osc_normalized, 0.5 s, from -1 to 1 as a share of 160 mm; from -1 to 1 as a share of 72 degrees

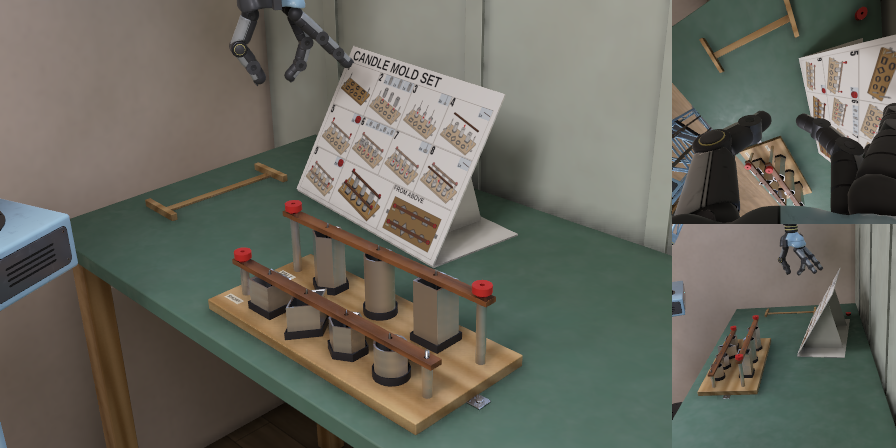R 698 -115 270, -1 1 -100, 70 -71 -1, 33, tips 0 -30 176, 30 125 157, 0 27 178, -30 125 157. Base. Camera -624 -1020 719, 77 47 -43, 50 -87 -5

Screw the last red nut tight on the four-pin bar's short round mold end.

[0.416, 0.173, 0.104, -0.006, 0.000, 0.477, 0.56, 0.000, 0.000, 0.000, 0.000, 0.000, 0.000, 0.000, 0.000, 0.000, 0.000, 0.000, 0.000, 0.000, 0.000, 0.000]
